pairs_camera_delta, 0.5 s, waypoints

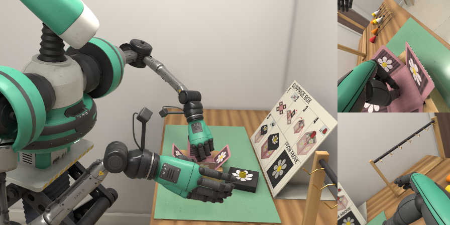R 96 135 796, 68 15 72, 68 26 -69, 96, tips 15 -12 123, 21 106 124, 4 106 125, -13 107 122, -28 104 102. L 108 165 1189, 23 89 39, -4 -39 92, 0, tips 15 -39 124, 17 -50 125, 6 -44 68, -10 -41 61, -21 -40 55. Camera 654, 1 -93 -37

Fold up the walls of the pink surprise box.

R: position x=+1 y=+0 z=+0 rotation rx=+0.0 ry=+0.0 rz=+0.1 | L: position x=-1 y=+36 z=+16 rotation rx=+0.1 ry=-0.1 rz=+0.2 grip=+1 thumb thumb_x=+1 thumb_y=-13 thumb_z=-4 index index_x=+2 index_y=+11 index_z=-4 middle middle_x=+0 middle_y=+0 middle_z=-4 ring ring_x=+0 ring_y=-1 ring_z=-4 little little_x=+0 little_y=-1 little_z=-3
